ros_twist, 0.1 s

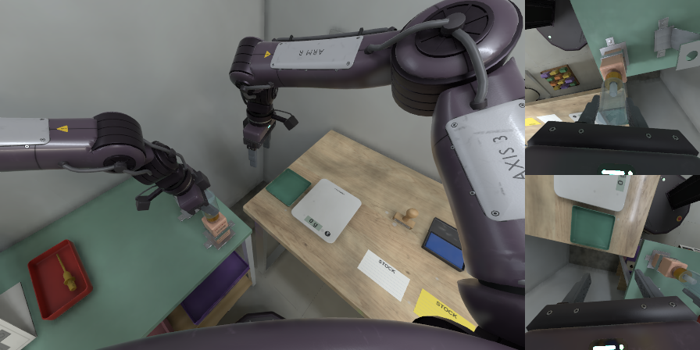R 579 -33 210, 0 0 -100, -87 50 0, 80. L 437 114 170, 13 -32 -94, 93 38 0, 46. Base. Camera 134 -4 647, 63 -5 -77, -8 -100 0

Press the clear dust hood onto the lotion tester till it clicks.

right_twist: {linear: {x: 0.000, y: 0.000, z: 0.000}, angular: {x: 0.00, y: 0.00, z: 0.00}}
right_gripper: {position: 0.080}
left_twist: {linear: {x: -0.005, y: 0.000, z: -0.084}, angular: {x: 0.00, y: 0.00, z: 0.00}}
left_gripper: {position: 0.033}
cmd_vel: {linear: {x: 0.000, y: 0.000}, angular: {z: 0.00}}
